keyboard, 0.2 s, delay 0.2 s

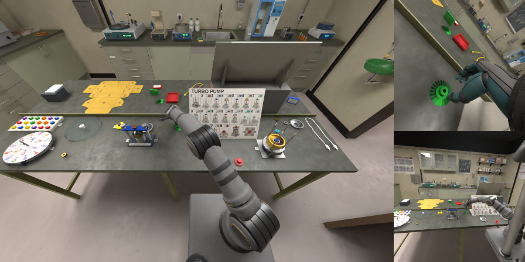R -132 624 610, 0 100 6, -2 -6 100, 36, tips 13 15 104, 18 64 105, 3 64 106. Base. Head 0 50. Camera 688, 0 77 64, 100 0 0

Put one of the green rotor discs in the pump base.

> f18 x1
